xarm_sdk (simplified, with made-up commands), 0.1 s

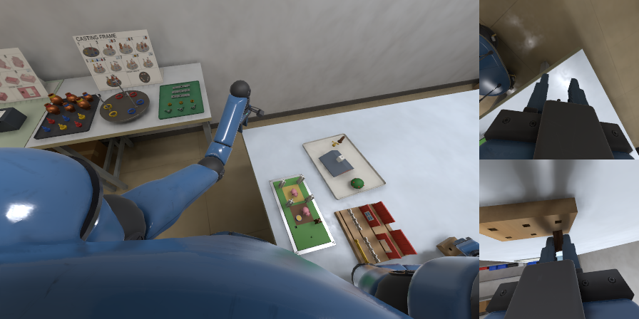R 324 -781 48, 50 -51 -70, 71 70 0, 15. L 653 130 112, 12 -2 -99, 94 -33 12, 36. Base. Camera 97 15 712, 51 12 -85, 23 -97 0
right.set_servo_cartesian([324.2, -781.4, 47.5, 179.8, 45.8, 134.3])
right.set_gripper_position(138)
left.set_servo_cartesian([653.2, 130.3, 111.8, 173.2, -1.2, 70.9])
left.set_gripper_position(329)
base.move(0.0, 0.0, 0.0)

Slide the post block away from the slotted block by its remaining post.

right.set_servo_cartesian([339.7, -807.7, 48.1, 179.9, 45.9, 134.4])
right.set_gripper_position(3)
left.set_servo_cartesian([653.3, 130.3, 111.6, 173.2, -1.2, 70.9])
